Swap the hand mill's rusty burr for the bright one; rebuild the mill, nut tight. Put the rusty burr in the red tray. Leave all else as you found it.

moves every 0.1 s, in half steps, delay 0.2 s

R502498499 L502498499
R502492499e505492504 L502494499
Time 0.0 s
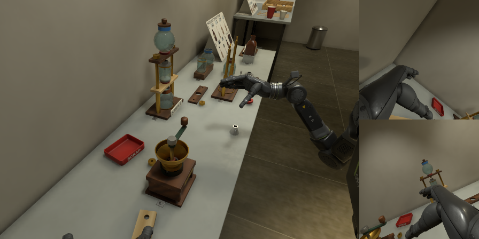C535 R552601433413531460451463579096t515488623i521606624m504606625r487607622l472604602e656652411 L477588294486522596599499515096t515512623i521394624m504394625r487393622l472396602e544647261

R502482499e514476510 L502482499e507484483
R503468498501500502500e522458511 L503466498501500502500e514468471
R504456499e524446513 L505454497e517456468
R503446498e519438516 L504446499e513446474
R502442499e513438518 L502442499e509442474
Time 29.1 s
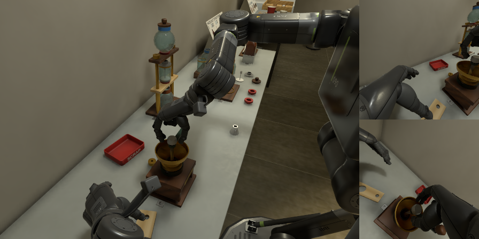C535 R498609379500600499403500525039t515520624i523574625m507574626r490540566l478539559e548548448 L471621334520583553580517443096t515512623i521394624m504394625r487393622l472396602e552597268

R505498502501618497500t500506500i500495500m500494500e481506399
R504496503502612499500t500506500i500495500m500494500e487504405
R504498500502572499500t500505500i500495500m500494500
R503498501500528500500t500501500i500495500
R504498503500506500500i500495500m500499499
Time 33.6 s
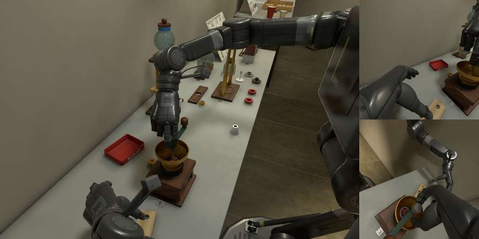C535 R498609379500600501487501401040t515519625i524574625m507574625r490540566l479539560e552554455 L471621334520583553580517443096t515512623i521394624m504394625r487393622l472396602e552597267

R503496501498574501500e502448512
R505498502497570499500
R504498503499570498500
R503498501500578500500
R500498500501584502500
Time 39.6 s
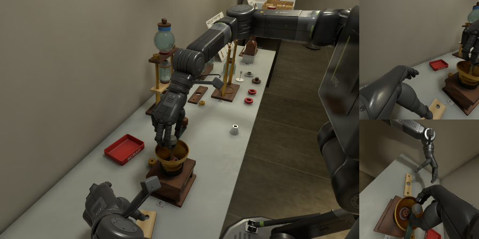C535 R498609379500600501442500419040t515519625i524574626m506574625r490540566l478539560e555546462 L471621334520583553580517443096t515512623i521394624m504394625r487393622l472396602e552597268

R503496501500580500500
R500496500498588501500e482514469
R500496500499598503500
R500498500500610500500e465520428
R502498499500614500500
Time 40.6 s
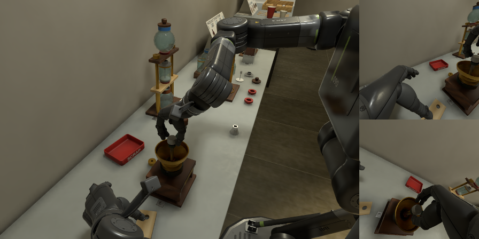C535 R498609379499600499430500572032t515523625i524570626m506571625r490540566l478539560e545551437 L471621333520583553580517443096t515512623i521394624m504394625r487393622l472396602e552597268

R505498502502570499500t500500499i500494500m500495500
Rt500499500i500494500m500495500
R504498503t500504499i499497499m500499499
R503498501498492501500t501512498i499495498m500497498r500500499l501500498
R502498499498454501500t502519495i498492497m500494497r500500497
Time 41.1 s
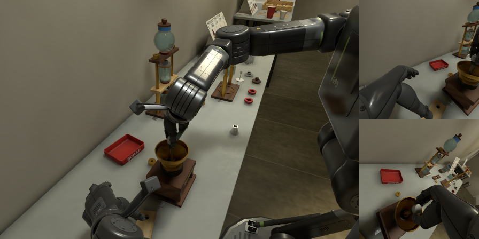C535 R498609379500600501485499599023t515525624i524563626m506564625r490540566l478539560e542553420 L471621334520583553580517443096t515512623i521394624m504394625r487393622l472396602e552597268

R503498501500412500500t502519494i498490496m500492497l501500497e503470562
R502496504500390500500r500500497
R502496504499388498500t501517495i498489497r500500497l501500497
R502498504500388500500t501518495r500500497
R501496502500386500500r500500497l500500498
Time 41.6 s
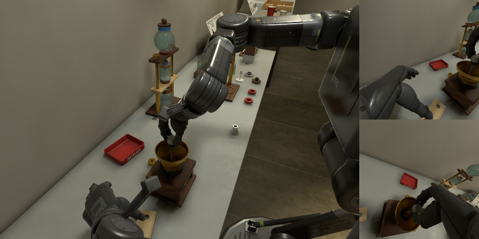C535 R498609378500600500437500577020t515528624i524563625m506564624r490540563l479539557e543548432 L471621333520583553580517443096t515512623i521394624m504394625r487393622l472396602e552597268

R504496503500388500500i499490497r500500497l500500498
R502498504498388501500e537482580
R502498504498398501500t500518495r500501498l500501498
R502498504499406498500
R502498504499416498500
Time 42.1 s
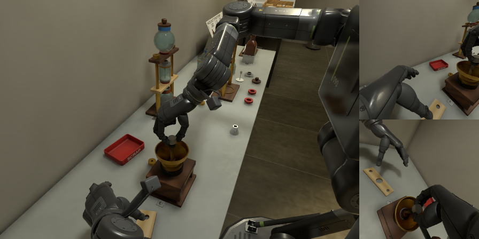C535 R499609378500600501403500478020t516528624i525563626m506564624r491540558l479539553e551543455 L471621334520583553580517443096t515512623i521394624m504394625r487393622l472396602e552597268

R502498504498426501500r499501499l500501499e510482515
R500498504498434501500
R499498503500436500500
R499498503499436498500r500502499l500501499e497546495
R499496503497432499500e496574488
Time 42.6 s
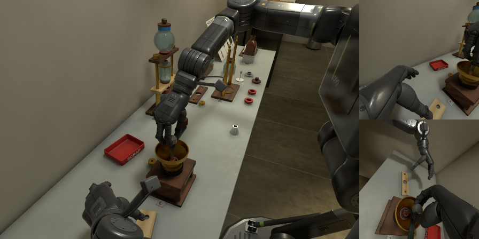C535 R499609379500600501441501420020t515529624i525563626m506564625r490541557l478541551e554539461 L471621333520583553580517443096t515512623i521394624m504394625r487393622l472396602e552596268

R499496503497430499500e494586476
R499498503499418498500e486574451
R499498503500402500500
R501498502500388500500
R501498502499388498500t501515496i498490497
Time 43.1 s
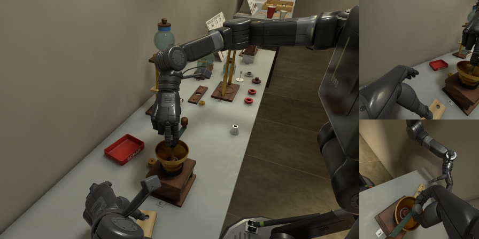C535 R499609379500600501504501400020t515529624i525563626m506565625r490543556l478542551e553555456 L471621334520583553580517443096t515512623i521394624m504394625r487393622l472396602e552597267

R501496502499414498500t500507498i499495499m500497499
R501496502499454498500t500499500i500501500m500501500
R501496502502482499500
R503498501502494499500t499498500i500501500m500501500
Rt499498500i500501500m500502500
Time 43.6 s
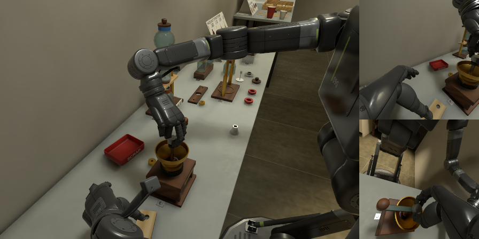C535 R498609379500600499568500427023t516528624i525565626m506566625r490543556l478542551e545556434 L471621333520583553580517443096t515512623i521394624m504394625r487393622l472396602e552597268

Rt499496500i500503500m500504500
Rt500492500i500511499m500509500r500498504l500499504
Rt500494500i499509499m500507500r500499504l500499503
Rt500496500i499505499m500503500r500498507l501498505
Rl500500503
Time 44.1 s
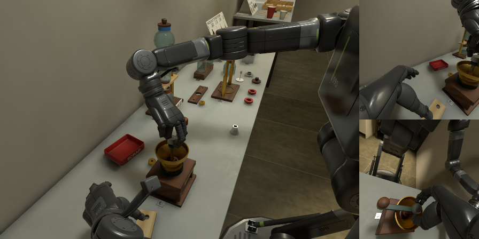C535 R498609379500600500569500428036t515522624i525572626m506573625r490542558l478541553e544555432 L471621334520583553580517443096t515512623i521394624m504394625r487393622l472396602e552597268

R503498501500514500500r500500504l500501503
R503498501500554500500r500500502l500500502e519506562
R502498504500594500500r500500502
R503496505498610501500e545508612
R504496503498608501500r500500501l500500501e541488596
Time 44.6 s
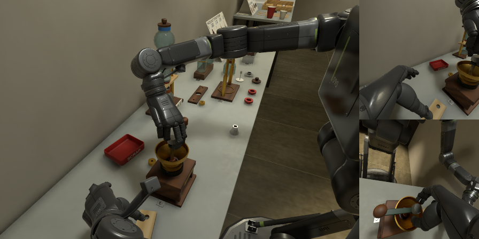C535 R498609378500600501549501413040t515519624i524575625m506574625r490541564l478540557e546556437 L471621333520583553580517443096t515512623i521394624m504394625r487393622l472396602e552597267

R503496501498596501500
R502496499498586501500e521462550
R502498499498580501500l501499501
R503496501498574501500e506452520
R505498502500570500500
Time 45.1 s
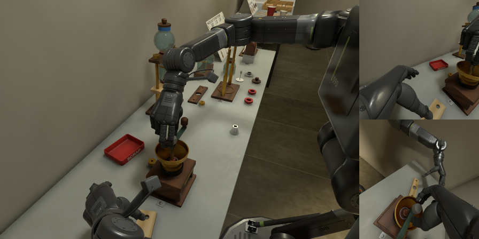C535 R498609379500600501470501405040t515519624i524575625m506574625r490540566l478540559e554552459 L471621334520583553580517443096t515512623i521394624m504394625r487393622l472396602e552597267

R504498503500572500500
R503498501500578500500
R500496500498582501500
R500496500498588501500
R500498500500600500500e470522443
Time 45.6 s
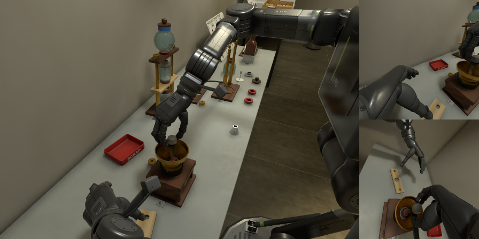C535 R499609379501600501418501443040t515519624i524575625m506574625r490540566l479539559e555545461 L471621334520583553580517443096t515512623i521394624m504394625r487393622l472396602e552597267

R501498502500610500500
R501498502501616502500e462518409
R503498501502618499500t500504500i500497500m500496500
R503498501502616499500t500505500i500496500m500495500e471522396
R504500500502614499500t500505500i500496500m500495500e477508399
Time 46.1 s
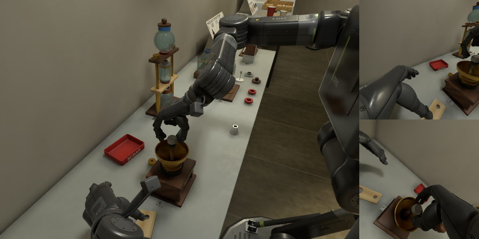C535 R498609379500600499409500541040t515519624i524575625m506574625r490540566l479539559e548551447 L471621334520583553580517443096t515512623i521394624m504394625r487393622l472396602e552597268

R505498502502614499500t500504500i500496500m500495500e483504403
R505496502502602499500t500504500i500496500m500495500e488492416
R505498502500562500500t500504500i500496500m500495500
R501496502500520500500t500499500i500496500m500495500
Ri500496500m499500500
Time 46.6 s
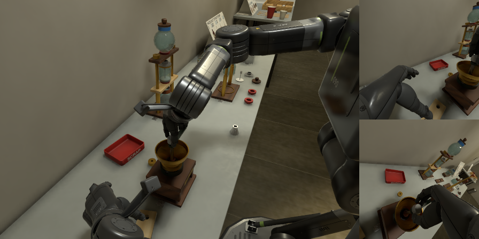C535 R498609379500600500481500598026t515526624i524568625m506566625r490540566l479539559e542553422 L471621333520583553580517443096t515512623i521394624m504394625r487393622l472396602e552597268

R503498501500486500500i500496501m500501500
R503500501500446500500i500496501e501478536
R501500502500406500500t500502500i499499500m500499500
R503498501500388500500t501509498i499496498m500495498r500500499l500500499
R505498502499386498500t501516496i499494497m500492497r500500497l500500497
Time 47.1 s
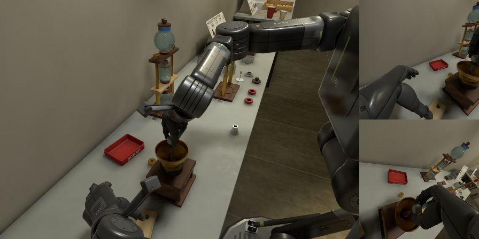C535 R498609379500600500469500595025t515525624i524564626m506566626r490540566l479539559e542551424 L471621334520583553580517443096t515512623i521394624m504394625r487393622l472396602e552597268

R504496503499390498500t501519495i499491497m500491497l501500497
R501496502498388501500t500517495r500500497
R503496501498388501500t500517495i498490497m499491497r500500497l501501498e535480590
R504496503498390501500l500500498
R502496504498400501500r500500497l500500498
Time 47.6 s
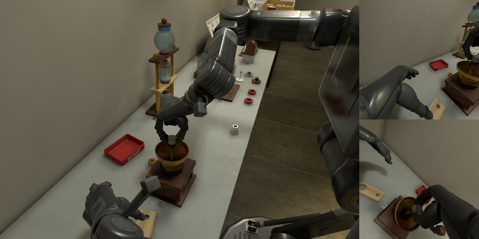C535 R498609378501600500403500523020t516528624i524562625m506563625r490540563l479539556e547545447 L471621334520583553580517443096t515512623i521394624m504394625r487393622l472396602e552597268

R502496504499410498500l500500498e521474536
R502496504499420498500r500501497l500501498
R502496504498428501500
R500496504498436501500
R500496504499436498500t499516495r499501498l500501499
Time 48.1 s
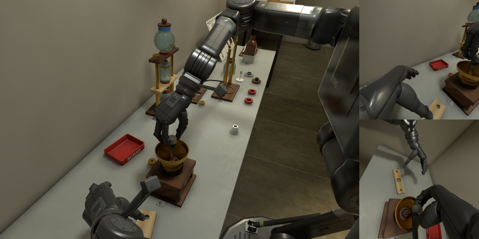C535 R499609378500600501425501434020t516529624i524563625m506564625r490541558l479540553e554539460 L471621333520583553580517443096t515512623i521394624m504394625r487393622l472396602e552597267

R499496503499434498500e499552494
R499496503497432499500e496576484
R499496503497428499500r500502499l500501499e492584468
R499496503499414498500e479568443
R499496503502398499500
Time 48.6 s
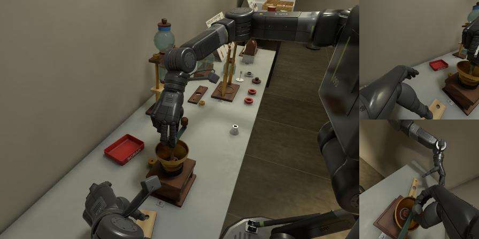C535 R499609379500600500476500403020t516529624i524563625m506563625r490542556l478541551e554548460 L471621334520583553580517443096t515512623i521394624m504394625r487393622l472396602e552597267

R499496503500390500500
R501496502499390498500t498513496i499492497m500493497
R501496502499422498500t499505499i499497499m500497499
R501494502501460497500t500499500i500501500m500501500
R501494502501486497500t500499500
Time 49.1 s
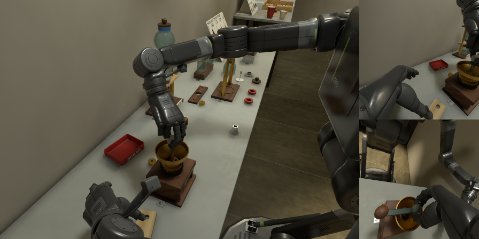C535 R499609379499600500562500421020t516528624i524563625m506564625r490543556l478542551e546557439 L471621333520583553580517443096t515512623i521394624m504394625r487393622l472396602e552597268

R503496501t499498500i500501500m500501500
Rt500498500i500501500m500502500
Rt500495500i500505500m500506500r500499501l500499501
R503498501500500500500t499493500i499509499m500509499r500498504l500498504
Rm500507499r500499503l501497504
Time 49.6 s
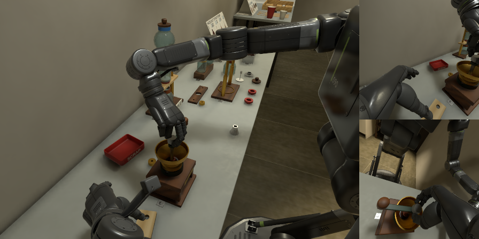C535 R498609379500600500569500428026t516526624i524567626m506567626r490543556l478542551e544555432 L471621334520583553580517443096t515512623i521394624m504394625r487393622l472396602e552597268

Ri500504500m501503500r500498506l501499505
R503498501500506500500r500499504
R504498503500542500500r500500504l500500503e512502550
R504498503501584502500r500500502
R503498505500608500500r500500502l500500502
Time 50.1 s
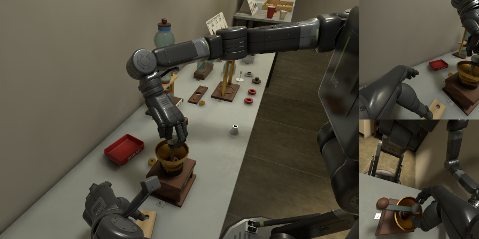C535 R498609378500600500566500425040t515520624i524575625m506575625r490541563l478540557e544556432 L471621333520583553580517443096t515512623i521394624m504394625r487393622l472396602e552597267

R504496503498610501500r500500502e545498599
R503496501498602501500r500500502l501500501e534472579
R504496498498588501500
R502500499498582501500
R503498501498576501500e508454523
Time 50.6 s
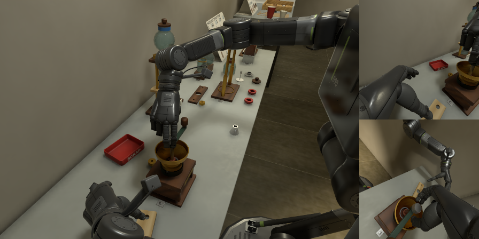C535 R498609379500600501482501402040t515519624i524575625m507574625r490541566l479540559e553554456 L471621334520583553580517443096t515512623i521394624m504394625r487393622l472396602e552597267

R504496503498572501500
R505496502498570501500
R504498500500574500500
R500498500500580500500
R500496500498586501500
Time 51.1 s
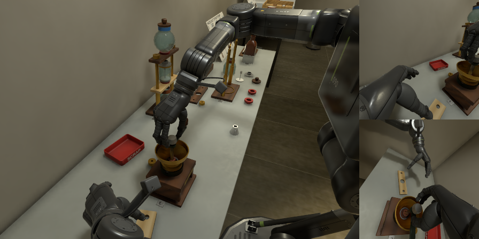C535 R499609379500600501425500434040t515519624i524575625m507574625r490541566l479539559e555545462 L471621334520583553580517443096t515512623i521394624m504394625r487393622l472396602e552597267

R500498500498598501500e473516453
R501498502500610500500
R500496500500614500500
R502498499502616499500t500502500i500497500m500497500e465524403
R503500501502614499500t500504500i500494500m500495500
